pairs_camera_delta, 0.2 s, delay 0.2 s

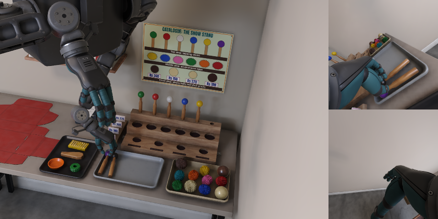R -165 -2 932, -7 85 53, 68 43 -60, 96, tips 15 -12 123, 21 106 124, 4 106 125, -13 107 122. L -265 196 1754, 2 80 59, -98 -9 16, 19, tips 15 -30 124, 23 -64 125, 6 -64 125, -10 -40 66. Base. Camera 1170, 7 -85 -53

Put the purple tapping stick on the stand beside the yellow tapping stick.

R: position x=+0 y=+0 z=+0 | L: position x=+1 y=+23 z=+13 rotation rx=+0.0 ry=-0.1 rz=+0.2 thumb thumb_x=+0 thumb_y=+1 thumb_z=+0 index index_x=+0 index_y=+0 index_z=+0 middle middle_x=+0 middle_y=+0 middle_z=+0 ring ring_x=+0 ring_y=+0 ring_z=+0 | base forward=+0 left=+0 turn_left=+0.0
